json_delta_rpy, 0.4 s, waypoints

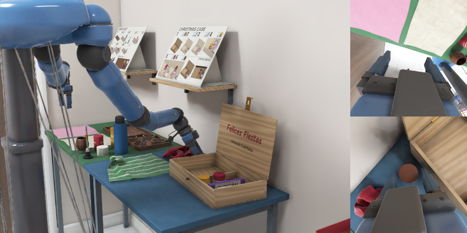R 682 -75 57, 36 -35 -86, -69 -72 0, 66. L 384 779 214, 0 0 -100, 0 -100 0, 94. Base. Camera -575 -1505 662, 60 77 -21, 79 -62 -1

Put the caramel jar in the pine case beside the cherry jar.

{"right": {"position": {"x": 0.3, "y": 0.2, "z": 0.8}, "rotation": {"roll": 0.1, "pitch": 0.0, "yaw": 0.0}, "grip": 0.41}, "left": {"position": {"x": 0.1, "y": 0.0, "z": 0.2}}, "base": {"forward": 0.0, "left": 0.1, "turn_left": 0.0}}
